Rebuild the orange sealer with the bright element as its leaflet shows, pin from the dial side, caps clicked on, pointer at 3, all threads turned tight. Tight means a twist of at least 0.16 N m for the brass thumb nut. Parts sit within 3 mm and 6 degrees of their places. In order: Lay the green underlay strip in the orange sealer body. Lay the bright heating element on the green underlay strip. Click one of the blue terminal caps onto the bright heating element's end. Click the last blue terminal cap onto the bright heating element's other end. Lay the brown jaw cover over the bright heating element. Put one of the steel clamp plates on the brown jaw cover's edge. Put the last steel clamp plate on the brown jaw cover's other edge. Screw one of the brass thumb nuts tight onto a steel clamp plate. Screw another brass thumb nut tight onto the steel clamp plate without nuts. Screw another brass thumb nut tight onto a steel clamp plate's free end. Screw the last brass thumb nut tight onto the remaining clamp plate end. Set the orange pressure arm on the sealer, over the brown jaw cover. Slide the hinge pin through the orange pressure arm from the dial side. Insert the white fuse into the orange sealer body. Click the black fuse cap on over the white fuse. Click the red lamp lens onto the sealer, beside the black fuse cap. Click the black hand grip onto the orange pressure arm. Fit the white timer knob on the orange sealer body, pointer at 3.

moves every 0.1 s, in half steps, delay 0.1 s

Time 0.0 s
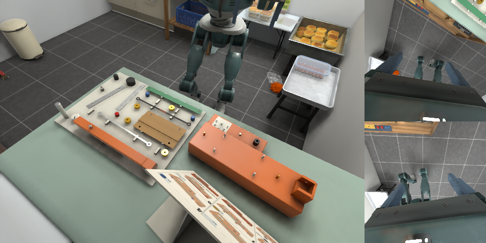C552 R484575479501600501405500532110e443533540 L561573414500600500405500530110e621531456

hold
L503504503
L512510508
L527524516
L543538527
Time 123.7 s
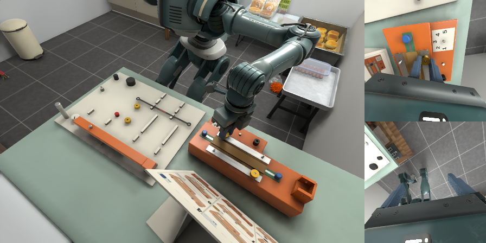C552 R408575479501600500437500578110e406533553 L536621335498600502588501547020e591572386

L501500503498616503500
L502500501499616502500e503508499
L502500501500616500500
L502500501499614502500
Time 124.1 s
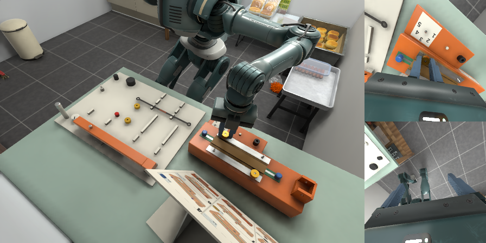C552 R408575479501600500437500578110e406533553 L536621335498600501594502465020e591573386

L503500502499614502500
L503500502499614502500
L503500502500614500500
L504498500500616500500
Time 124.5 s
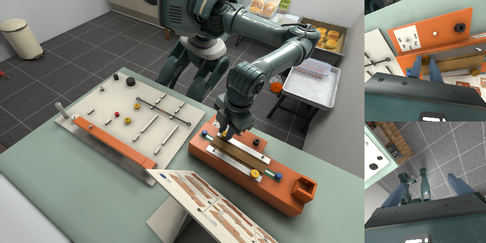C552 R408575479501600500437500578110e406533553 L535621335497600501537502407020e591573386

L504498500499616502500
L504498500497614501500
L503498499497612501500
L503498499497616501500
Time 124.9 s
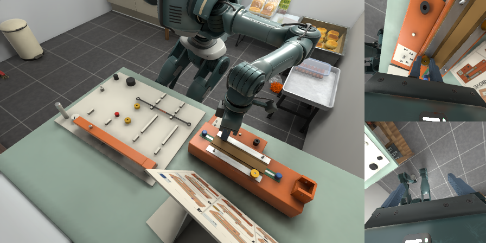C552 R408575479501600500437500578110e406533553 L535621335497600502456500410020e591573386

L503498499497616501500
L503498499497614501500e503504502
L503498499497614501500
L503498499499610502500
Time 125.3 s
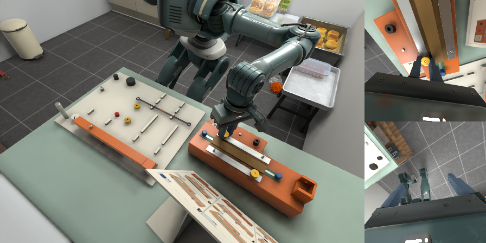C552 R408575479501600500437500578110e406533553 L536621335498600502404499473020e591573386

L503498499499592502500
L501498498499558502511
L501498498499490502500
L501498498500424500500
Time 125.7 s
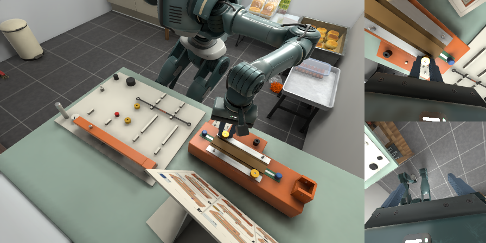C552 R408575479501600500437500578110e406533553 L536621335498600502403498526026e591573386

L500500500500392500500
L500500500500386500500
L500500500500384500500e499506497
L500500500503384499500
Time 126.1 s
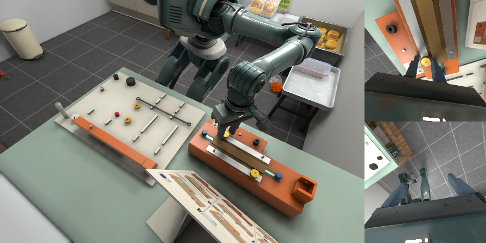C552 R408575480501600500437500578110e406533553 L536621335498600501412499452031e591572386

L498500499503386499500
L500502500501386498500
L500500500500386500500
L500500500500384500500
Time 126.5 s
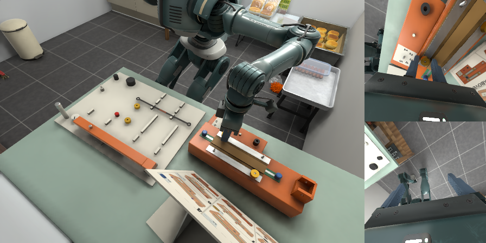C552 R408575480501600500437500578110e406533553 L536621335498600501477501403031e591573386

L500500500501386498500
L500500500503386499500
L500500500503386499500
L500500500501384498500
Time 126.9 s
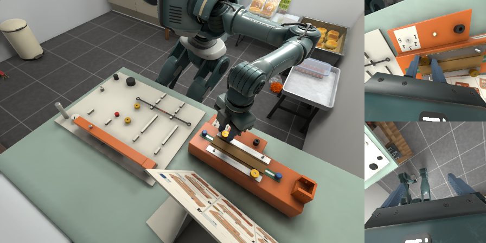C552 R408575479501600500437500578110e406533553 L536621335498600502557503418031e591572386

L499500502501384498500e501508498
L500500500500386500500
L500500500500386500500
L500500500501386498500
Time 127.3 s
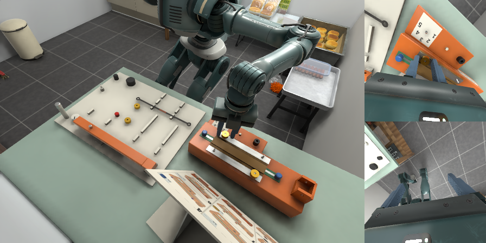C552 R408575479501600500437500578110e406533553 L536621335497600501599503487031e591573386

L500500500503384499500
L500500500503386499500
L500500500501386498500
L500500500501386498500
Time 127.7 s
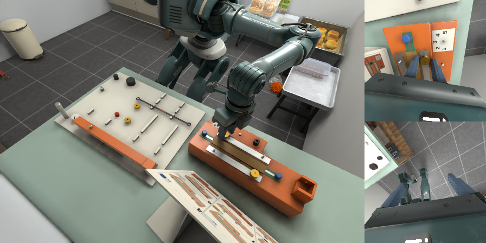C552 R408575480501600500437500578110e406533553 L536621335498600501576501566031e591573386

L500500500501386498500
L500500500501388498469
L500500500500408500500
L500500500502434501500
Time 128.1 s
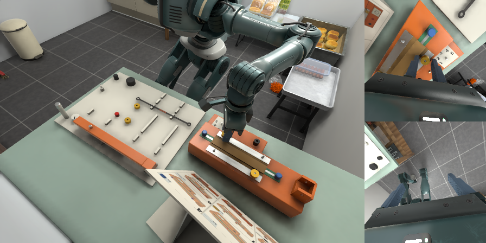C552 R408575480501600500437500578110e406533553 L536621335498600501505499600027e591572386

L500500500502464501500
L500500500500486500500
hold
hold
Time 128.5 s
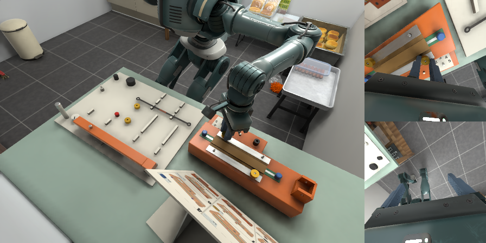C552 R408575480501600500437500578110e406533553 L536621335498600501482498598022e591572386

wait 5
L500502500
hold
hold
L500502500500544500500
L500502500500586500500e498508496
L500502500499602502500
L500502500499600502500
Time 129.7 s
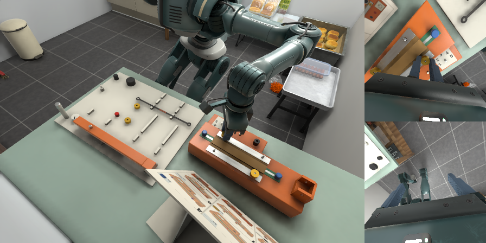C552 R408575480501600500437500578110e406533553 L536621335498600501512499599022e591572386

L500502500497602501500
L500502500497604501500
L500502500497606501500
L502502501499604502500
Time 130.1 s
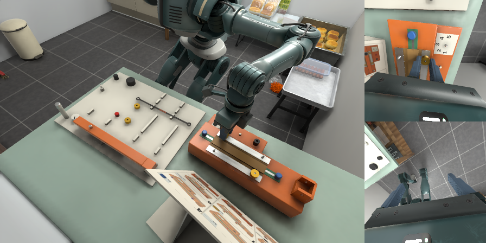C552 R408575480501600500437500578110e406533553 L536621335498600502576501565022e591573386

L502502501499602502500
L502502501499602502500
L502502501499602502500
L502500501499606502500e505504503
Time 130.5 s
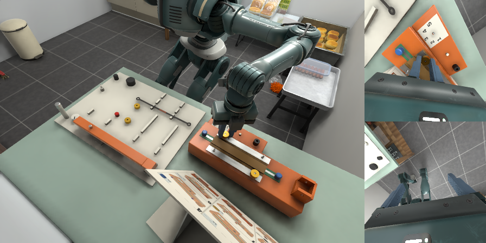C552 R408575480501600500437500578110e406533553 L536621335498600501600502496022e591572386

L502500501499606502500
L502500501499606502500
L502500501499602502500
L503500502499602502500
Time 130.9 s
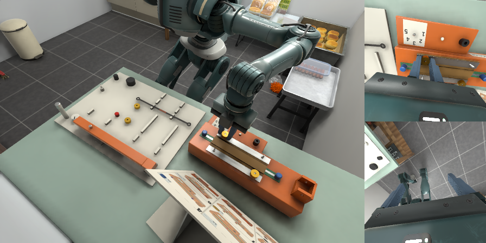C552 R408575479501600500437500578110e406533553 L535621335498600501569502427022e591573386

L504500500499602502500
L503500499500600500500
L503500499498586499500
L503500499498568499500
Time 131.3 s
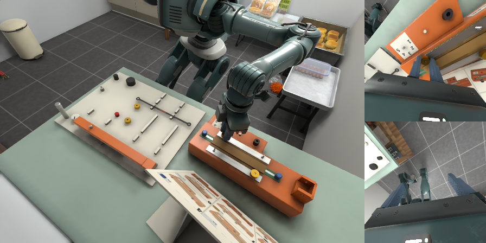C552 R408575480501600500437500578110e406533553 L535621335497600501501501400022e591572386

L503500499498558499500
L503500499500554500500e503504502
L503500499500554500500
L503500499497556501500
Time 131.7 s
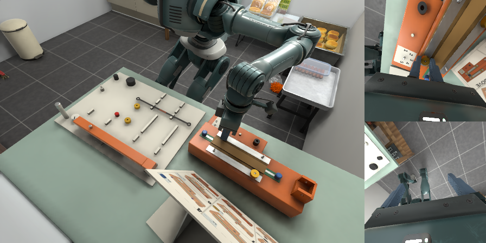C552 R408575480501600500437500578110e406533553 L535621335498600502457501410022e591573386

L503500499497556501500
L503500499500556500500
L502500501500554500500
L502500501500554500500
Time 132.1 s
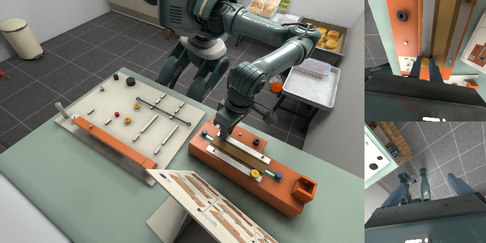C552 R408575479501600500437500578110e406533553 L536621335498600501425499434021e591572386

L501500503500556500500
L501500503500554500500
L501500503500542500500
L500500500500496500500
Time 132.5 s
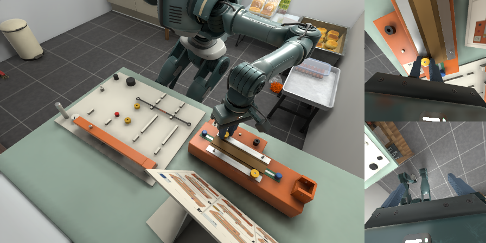C552 R408575479501600500437500578110e406533553 L536621335497600501405498467020e591572386

hold
hold
hold
hold
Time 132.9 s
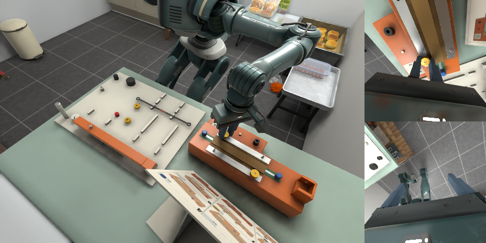C552 R408575480501600500437500578110e406533553 L536621335497600501406498467020e591572386

L500500500500498500511
hold
hold
hold
L500498500
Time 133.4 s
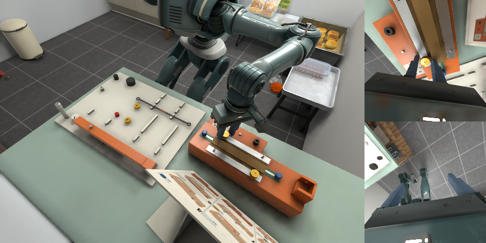C552 R408575480501600500437500578110e406533553 L536621335498600501406498466031e591572386

L500490500
L500478500500498500500
L480466506500480500500
L454456516500456500503
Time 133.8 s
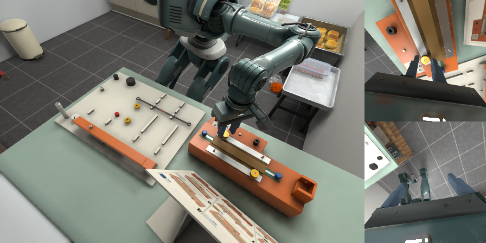C552 R408575480501600500437500578110e406533553 L536618335498600501407498464031e591572386

L429460521503434499500
L417474522503418499500
L410488525501412498500
L409496527501410498500
